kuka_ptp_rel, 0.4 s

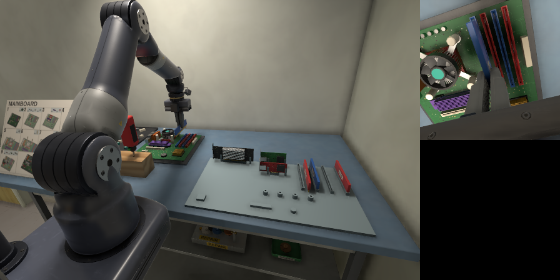R joints -6 52 62 0 65 4, 620 60 102, 0 0 -100, 3 -100 0, 5. Torso joints 539. Base. Camera -183 -334 424, 86 28 -42, 27 -96 -7

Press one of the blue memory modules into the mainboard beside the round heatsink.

PTP_REL {A1 -0.75, A2 2.82, A3 -0.01, A4 0.00, A5 -2.82, A6 0.74}
GRIP(0.0)
